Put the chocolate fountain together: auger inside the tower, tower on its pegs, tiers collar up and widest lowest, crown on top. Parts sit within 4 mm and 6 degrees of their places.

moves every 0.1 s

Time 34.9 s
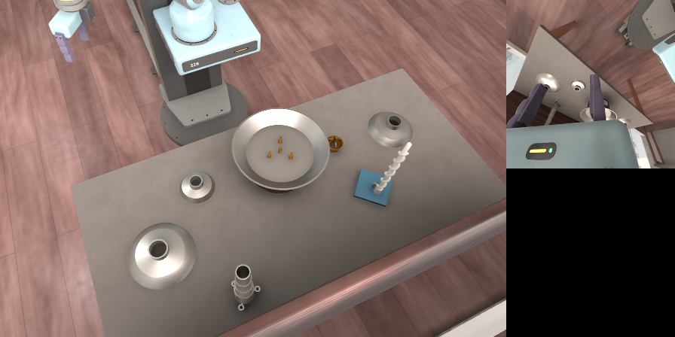C561 R393661433490599493516509598072e431586508

hold
B505500500
B518500500
B531500500
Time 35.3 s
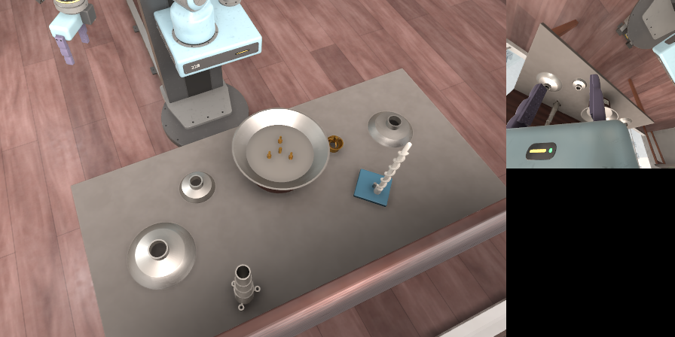C561 R395661429490599493516509598072e433586505

B538500500
B534500500
B518500500
hold
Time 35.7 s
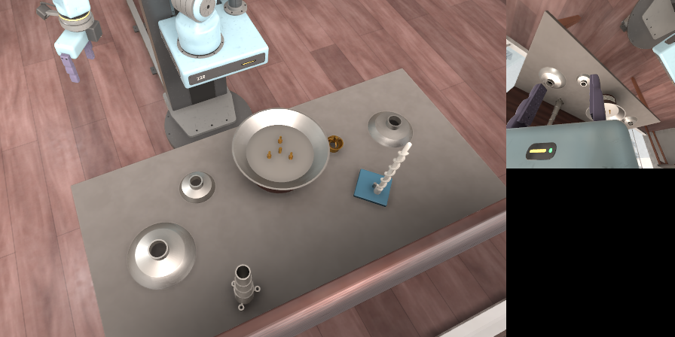C561 R400661418490599493516508598072e438586492

hold
hold
hold
hold
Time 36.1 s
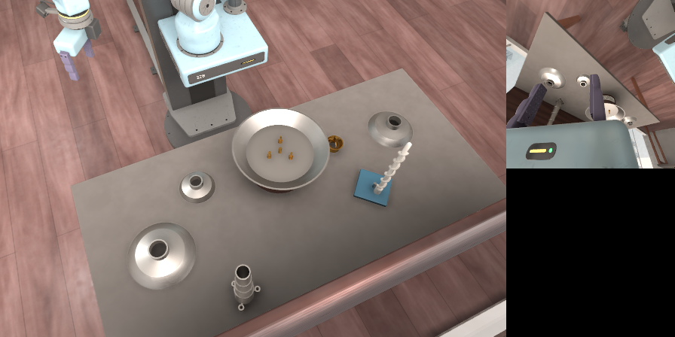C561 R399661419490599493516509598072e438586493

hold
R506500499500498500462
R513501497499496501500
R525501494498493502500
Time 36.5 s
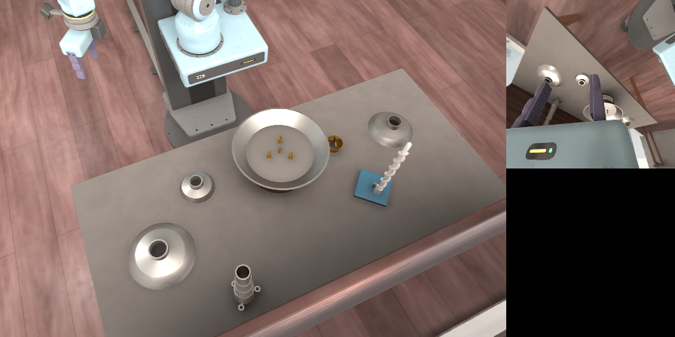C561 R403661418490599492512510599057e439586494

R536501491497490503500
R545501488496487503500
R549502487496485503500
R551503487495484504500
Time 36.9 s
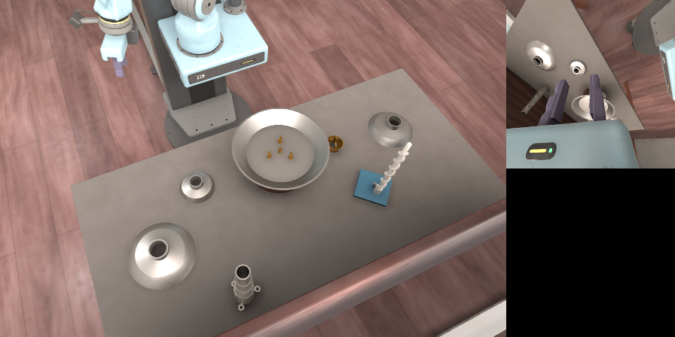C561 R424662412487598483491516598034e445585497

R551502487495483504500
R550502487495483504500
R549502487495483504500
R549502488495483504500
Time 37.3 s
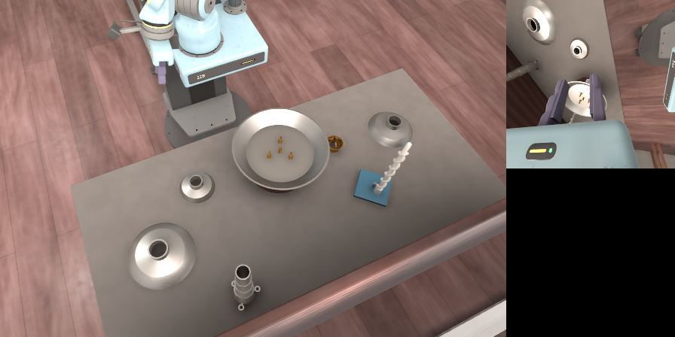C561 R446663407487595472464521591034e449584498

R547502488495483504500
R546502488495482504500
R545501488495482504500
R545501488495483504500
